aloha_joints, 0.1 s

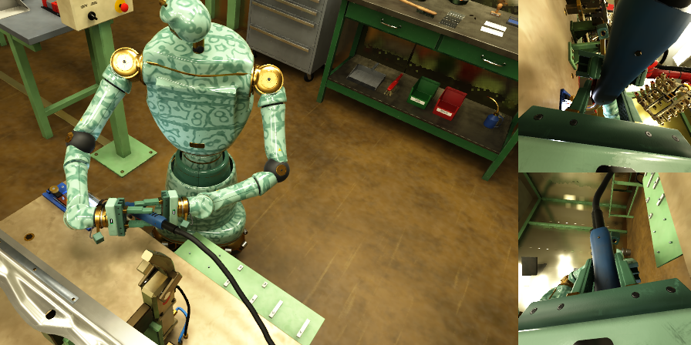R joints 56 29 -47 63 -65 90 -52, 566 -88 839, -10 99 3, 31 6 -95, 35. L joints 54 17 -72 83 2 17 -77, 537 -129 825, 34 -94 11, -33 -1 94, 43. Torso joints 206. Base. Camera 1319 174 1824, -71 5 -70, -4 99 11
[0.948, 0.296, -1.262, 1.457, 0.040, 0.305, -1.337, 0.39, 0.985, 0.506, -0.814, 1.107, -1.141, 1.570, -0.906, 0.32, 0.206, 0.000, 0.000, 0.000]

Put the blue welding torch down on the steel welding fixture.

[0.942, 0.300, -1.254, 1.466, 0.037, 0.293, -1.343, 0.60, 0.983, 0.498, -0.810, 1.094, -1.134, 1.584, -0.931, 0.00, 0.206, 0.000, 0.000, 0.000]
